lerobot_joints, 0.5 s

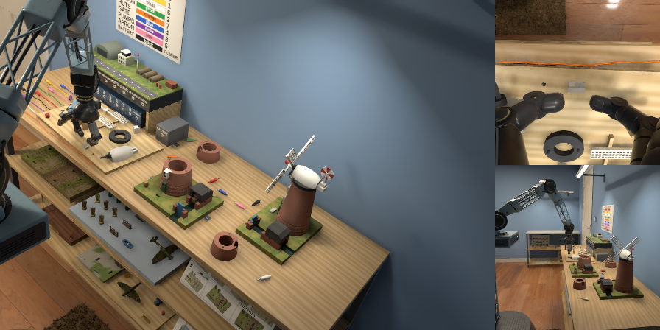R joints -25 51 12 97 -15 32 -42, 641 388 49, 0 2 -100, 6 100 2, 32, tips 0 -29 158, 30 125 157, 0 26 160, -30 124 157. Torso joints 578. Base. Camera -250 -865 1106, 70 41 -58, 60 -78 18
{"j1.pos": -24.7, "j2.pos": 51.3, "j3.pos": 11.7, "j4.pos": 97.3, "j5.pos": -15.0, "j6.pos": 32.1, "j7.pos": -42.0, "grip.pos": 21, "thumb_x.pos": 0.0, "thumb_y.pos": -29.2, "thumb_z.pos": 157.6, "index_x.pos": 30.3, "index_y.pos": 124.6, "index_z.pos": 157.0, "middle_x.pos": 0.0, "middle_y.pos": 26.4, "middle_z.pos": 160.2, "ring_x.pos": -30.3, "ring_y.pos": 124.5, "ring_z.pos": 157.0, "t1.pos": 578.3, "forward.pos": 0.0, "left.pos": 0.0, "turn_left.pos": 0.0}

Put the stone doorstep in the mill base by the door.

{"j1.pos": -24.7, "j2.pos": 51.5, "j3.pos": 11.7, "j4.pos": 97.3, "j5.pos": -15.1, "j6.pos": 31.9, "j7.pos": -42.0, "grip.pos": 21, "thumb_x.pos": 0.0, "thumb_y.pos": -29.9, "thumb_z.pos": 157.2, "index_x.pos": 30.3, "index_y.pos": 125.1, "index_z.pos": 156.6, "middle_x.pos": 0.0, "middle_y.pos": 26.5, "middle_z.pos": 159.7, "ring_x.pos": -30.3, "ring_y.pos": 124.4, "ring_z.pos": 157.1, "t1.pos": 578.3, "forward.pos": 0.0, "left.pos": 0.0, "turn_left.pos": 0.0}
